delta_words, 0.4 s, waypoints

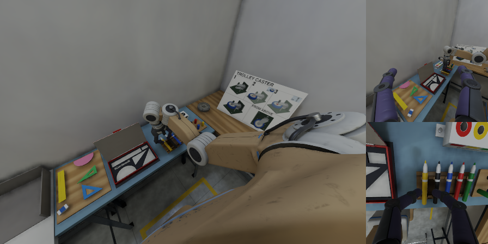R -99 568 408, 11 99 11, 77 -16 62, 20, tips 0 -19 146, 0 18 147. L -435 272 -13, 26 7 96, 96 -8 -25, 126, tips 0 75 146, 0 -74 147. Base. Head -37 46. Camera 1499, 0 72 69, 100 0 0

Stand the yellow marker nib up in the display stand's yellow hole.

R left 4 down 29 away 2 tipnear 8 cw 1 tipright 6 close 1t500500500i500500499 L right 0 tipaway 0 B500500500 E500499
